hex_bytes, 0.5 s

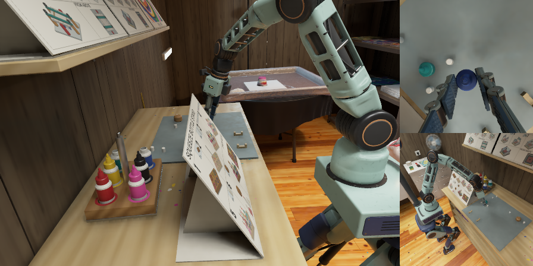R 7 379 999, -27 95 15, 51 1 86, 33. Base. Camera 1342, -3 40 92, 100 7 0

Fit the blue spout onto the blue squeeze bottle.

A6F3186A6817729833CAD800800800
